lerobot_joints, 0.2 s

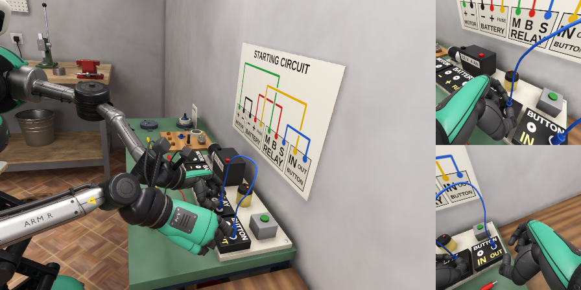R joints 85 73 -81 109 46 -43 106, 619 -270 101, 41 54 -74, 80 -60 1, 9, tips 18 30 106, 18 64 108, 6 44 74, -10 40 66, -21 39 60. L joints 93 -12 -101 53 -148 76 -31, 675 -141 57, 59 -35 -72, -57 -82 -7, 4, tips 19 -33 106, 19 -59 108, 6 -46 62, -11 -43 56, -22 -42 51. Torso joints 215. Base. Camera 507 -683 482, 23 88 -41, 97 -21 9
{"right_j1.pos": 84.7, "right_j2.pos": 72.8, "right_j3.pos": -81.3, "right_j4.pos": 109.2, "right_j5.pos": 46.4, "right_j6.pos": -43.2, "right_j7.pos": 105.5, "right_grip.pos": 9, "right_thumb_x.pos": 17.8, "right_thumb_y.pos": 30.2, "right_thumb_z.pos": 106.0, "right_index_x.pos": 17.6, "right_index_y.pos": 64.0, "right_index_z.pos": 107.6, "right_middle_x.pos": 6.4, "right_middle_y.pos": 43.7, "right_middle_z.pos": 74.4, "right_ring_x.pos": -9.7, "right_ring_y.pos": 40.1, "right_ring_z.pos": 65.8, "right_little_x.pos": -21.1, "right_little_y.pos": 39.1, "right_little_z.pos": 59.8, "left_j1.pos": 93.1, "left_j2.pos": -12.4, "left_j3.pos": -101.1, "left_j4.pos": 53.1, "left_j5.pos": -148.0, "left_j6.pos": 75.8, "left_j7.pos": -31.0, "left_grip.pos": 4, "left_thumb_x.pos": 18.7, "left_thumb_y.pos": -33.3, "left_thumb_z.pos": 106.4, "left_index_x.pos": 18.6, "left_index_y.pos": -59.1, "left_index_z.pos": 108.0, "left_middle_x.pos": 6.3, "left_middle_y.pos": -45.5, "left_middle_z.pos": 62.2, "left_ring_x.pos": -10.5, "left_ring_y.pos": -43.0, "left_ring_z.pos": 55.8, "left_little_x.pos": -21.8, "left_little_y.pos": -42.1, "left_little_z.pos": 51.0, "t1.pos": 215.1, "forward.pos": 0.0, "left.pos": 0.0, "turn_left.pos": 0.0}

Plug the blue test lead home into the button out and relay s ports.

{"right_j1.pos": 84.7, "right_j2.pos": 72.8, "right_j3.pos": -81.3, "right_j4.pos": 109.2, "right_j5.pos": 46.4, "right_j6.pos": -43.2, "right_j7.pos": 105.5, "right_grip.pos": 9, "right_thumb_x.pos": 17.7, "right_thumb_y.pos": 29.8, "right_thumb_z.pos": 106.2, "right_index_x.pos": 17.7, "right_index_y.pos": 64.2, "right_index_z.pos": 107.5, "right_middle_x.pos": 6.4, "right_middle_y.pos": 43.8, "right_middle_z.pos": 74.7, "right_ring_x.pos": -9.7, "right_ring_y.pos": 40.1, "right_ring_z.pos": 65.7, "right_little_x.pos": -21.6, "right_little_y.pos": 39.1, "right_little_z.pos": 59.1, "left_j1.pos": 93.3, "left_j2.pos": -11.6, "left_j3.pos": -98.6, "left_j4.pos": 52.7, "left_j5.pos": -145.4, "left_j6.pos": 74.6, "left_j7.pos": -32.4, "left_grip.pos": 9, "left_thumb_x.pos": 17.7, "left_thumb_y.pos": -29.3, "left_thumb_z.pos": 106.4, "left_index_x.pos": 17.6, "left_index_y.pos": -64.1, "left_index_z.pos": 108.0, "left_middle_x.pos": 6.3, "left_middle_y.pos": -44.5, "left_middle_z.pos": 65.2, "left_ring_x.pos": -10.5, "left_ring_y.pos": -41.0, "left_ring_z.pos": 57.8, "left_little_x.pos": -21.8, "left_little_y.pos": -41.1, "left_little_z.pos": 53.0, "t1.pos": 215.2, "forward.pos": 0.0, "left.pos": -0.1, "turn_left.pos": 0.0}
